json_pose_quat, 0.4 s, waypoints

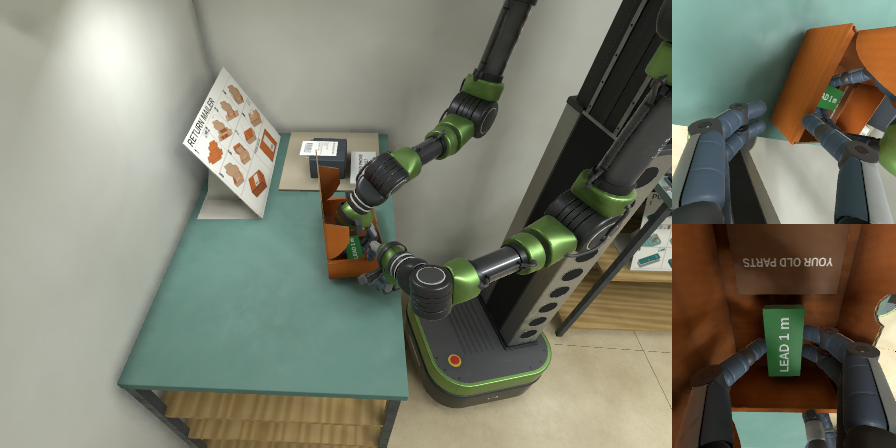R 529 41 898, 0 0 -100, -100 -4 0, 35, tips 0 -26 145, 12 27 146, -12 25 146. L 494 139 924, 12 -52 -84, 24 -81 54, 40, tips 0 29 146, 12 -28 147, -12 -28 147. Base. Camera 673 651 1646, -11 -68 -73, -98 18 -2
{"right": {"position": [0.529, 0.041, 0.898], "rotation": [0.002, 0.721, -0.693, 0.000], "gripper": 0.035, "thumb": [0.000, -0.026, 0.145], "index": [0.012, 0.027, 0.146], "middle": [-0.012, 0.025, 0.146]}, "left": {"position": [0.494, 0.139, 0.924], "rotation": [0.278, 0.951, 0.132, 0.025], "gripper": 0.040, "thumb": [0.000, 0.029, 0.146], "index": [0.012, -0.028, 0.147], "middle": [-0.012, -0.028, 0.147]}, "base": [0.000, 0.000, 0.000]}

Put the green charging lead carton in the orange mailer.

{"right": {"position": [0.529, 0.041, 0.884], "rotation": [0.001, 0.721, -0.693, 0.001], "gripper": 0.040, "thumb": [0.000, -0.030, 0.145], "index": [0.012, 0.030, 0.147], "middle": [-0.012, 0.028, 0.146]}, "left": {"position": [0.492, 0.138, 0.917], "rotation": [0.269, 0.954, 0.134, 0.020], "gripper": 0.025, "thumb": [0.000, 0.018, 0.144], "index": [0.012, -0.027, 0.146]}}
